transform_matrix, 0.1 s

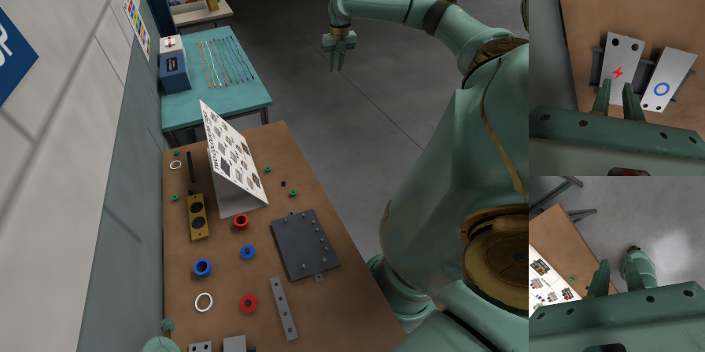R 442 -523 321, 0 0 -100, -87 -50 0, 23. L 455 517 71, -1 1 -100, -83 -55 0, 20. Base. Camera 227 429 806, 35 -55 -76, -89 -44 -10
right matrix: 0.501 -0.866 -0.004 0.442 -0.866 -0.501 0.001 -0.523 -0.003 0.003 -1.000 0.321; gripper: 0.023
left matrix: 0.554 -0.833 -0.006 0.455 -0.833 -0.554 0.008 0.517 -0.010 0.001 -1.000 0.071; gripper: 0.020
base: 0.000 0.000 0.000

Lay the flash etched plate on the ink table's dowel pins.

right matrix: 0.501 -0.865 -0.005 0.442 -0.865 -0.501 0.001 -0.523 -0.003 0.003 -1.000 0.321
left matrix: 0.554 -0.832 -0.005 0.455 -0.832 -0.554 0.009 0.517 -0.010 -0.001 -1.000 0.071; gripper: 0.060
